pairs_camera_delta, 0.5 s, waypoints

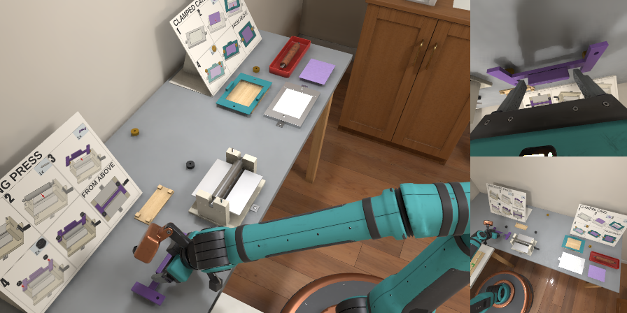R -164 257 1036, -56 29 78, -46 67 -58, 93. Camera 1795, -1 -67 -75

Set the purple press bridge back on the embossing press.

position x=+0 y=+5 z=+5 rotation rx=+0.0 ry=+0.0 rz=+0.1 grip=-40
